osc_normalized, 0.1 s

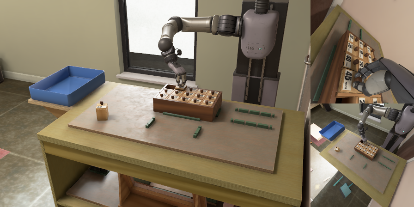R 419 -294 110, 1 1 -100, 53 85 1, 6, tips 13 29 104, 21 48 105, 6 47 105, -8 36 46. Base. Camera 1714 164 721, -81 -37 -46, -40 92 -3

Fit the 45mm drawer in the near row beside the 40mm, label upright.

[0.000, 0.000, 0.000, 0.000, 0.000, 0.000, 1.00, 0.000, 0.000, 0.000, 0.000, 0.000, 0.000, 0.000, 0.000, 0.000, 0.000, 0.000, 0.000, 0.000, 0.000, 0.000]
